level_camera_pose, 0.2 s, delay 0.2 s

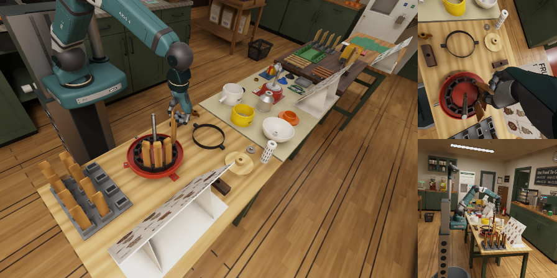R -77 505 598, -60 79 12, 78 61 -15, 0, tips 18 53 118, 23 62 91, 5 63 94. Base. Camera 1585, 10 71 70, 99 -13 0
R481626399440579512578561485000t500500500i500500500m500500500 B500500500

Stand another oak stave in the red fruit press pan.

R481644399441580512578560485000t501503498
